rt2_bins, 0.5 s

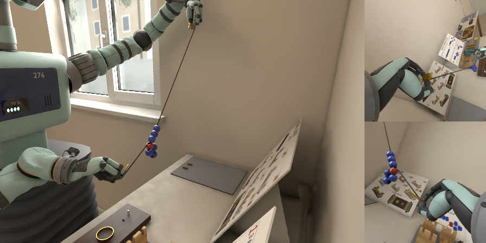R 394 -16 971, 62 48 -62, 76 -15 64, 0, tips 15 32 91, 16 42 92, 6 38 52. L 470 335 1362, 3 -16 -99, -67 73 -14, 1, tips 15 -30 90, 16 -49 91, 5 -37 53. Base. Camera 686 -384 1242, -33 91 -27, 94 34 0

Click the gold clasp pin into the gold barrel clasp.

0 128 128 128 128 128 128 255 128 128 128 128 128 128 128 128 128 128 128 128 128 128 128 255 128 128 128 128 128 128 128 128 128 128 128 128
